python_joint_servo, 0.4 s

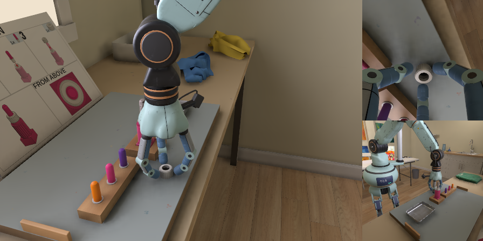R joints -28 43 91 -6 40 -102, 466 264 43, 0 0 -100, -71 71 0, 34, tips 0 -24 146, 22 13 146, -22 13 146. Torso joints 280. Base. Camera 185 643 417, 47 -73 -50, -85 -53 -2
arm.servo_j([-0.494, 0.751, 1.589, -0.099, 0.691, -1.789])
arm.gripper.move(0.034)
arm.move_thumb(0.000, -0.024, 0.146)
arm.move_index(0.022, 0.013, 0.146)
arm.move_middle(-0.022, 0.013, 0.146)
torso.move(0.280)
base.move(0.000, 0.000, 0.000)

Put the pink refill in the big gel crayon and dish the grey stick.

arm.servo_j([-0.498, 0.581, 1.672, -0.116, 0.688, -1.797])
arm.gripper.move(0.036)
arm.move_thumb(0.000, -0.026, 0.146)
arm.move_index(0.023, 0.013, 0.146)
arm.move_middle(-0.023, 0.013, 0.146)
